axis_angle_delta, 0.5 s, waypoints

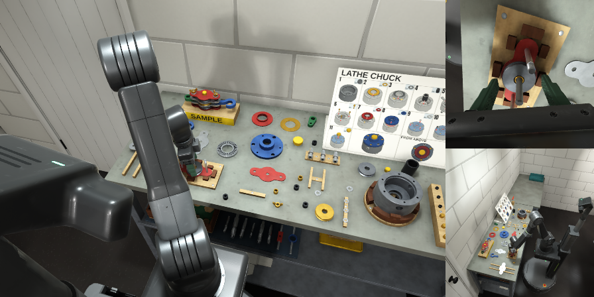R 431 136 50, 4 -11 -99, 94 33 0, 70. Base. Camera -203 -214 921, 63 23 -75, 28 -96 -7

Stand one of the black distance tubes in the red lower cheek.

position: 0.1 -4.8 7.0; rotation: 0.97 0.21 0.11 0.7; gripper: 6.0
base: 0.0 0.0 0.0
